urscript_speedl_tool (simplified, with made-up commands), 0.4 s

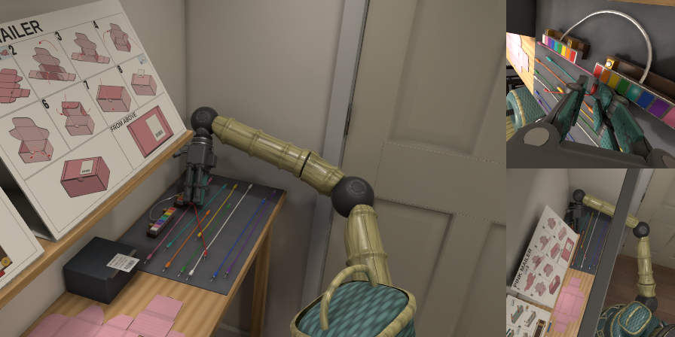R -129 723 1127, -8 76 -65, 23 65 73, 21. Base. Camera 763, 3 48 88, 100 -6 0

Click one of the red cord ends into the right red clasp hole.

speedl(in_tool([-0.009, -0.009, -0.037, 0.00, 0.00, 0.00]), a=5)
rq_move(133)
set_base([0.000, 0.000, 0.000])
